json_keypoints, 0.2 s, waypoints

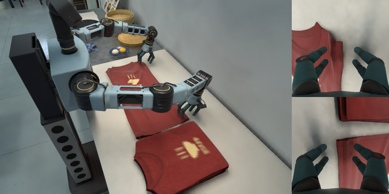R 546 -251 816, -26 0 -97, -97 0 26, 64, tips 18 -40 131, 19 40 131, -19 40 131, -19 -40 131. L 544 327 817, -26 0 -96, 96 0 -26, 64, tips 18 41 131, 19 -40 131, -19 -40 131, -19 40 131. Base. Camera 63 -820 1595, 29 68 -68, 92 -40 -1
{"right": {"points": [577.5, -250.7, 932.3, 586.7, -250.6, 805.6, 506.0, -250.8, 827.3], "thumb": [18.5, -40.0, 130.9], "index": [18.6, 39.8, 131.3], "middle": [-18.6, 39.8, 131.0], "ring": [-18.6, -40.0, 131.2]}, "left": {"points": [575.9, 326.1, 932.5, 585.0, 326.5, 805.7, 503.7, 326.8, 827.9], "thumb": [18.5, 40.5, 131.3], "index": [18.6, -40.0, 131.5], "middle": [-18.6, -40.0, 131.2], "ring": [-18.6, 40.2, 131.1]}, "base": [0.0, 0.0, 0.000]}

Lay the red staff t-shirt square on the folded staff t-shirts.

{"right": {"points": [575.2, -248.4, 948.6, 591.8, -248.4, 819.8, 496.1, -247.8, 845.7], "thumb": [18.5, -47.7, 130.8], "index": [18.6, 48.0, 131.2], "middle": [-18.6, 48.1, 130.9], "ring": [-18.6, -48.3, 131.1]}, "left": {"points": [576.2, 323.3, 946.7, 592.8, 323.5, 817.8, 496.3, 324.7, 844.2], "thumb": [18.4, 48.3, 131.1], "index": [18.6, -48.3, 131.3], "middle": [-18.6, -48.3, 131.1], "ring": [-18.6, 48.4, 131.0]}, "base": [-0.1, 0.0, 0.000]}
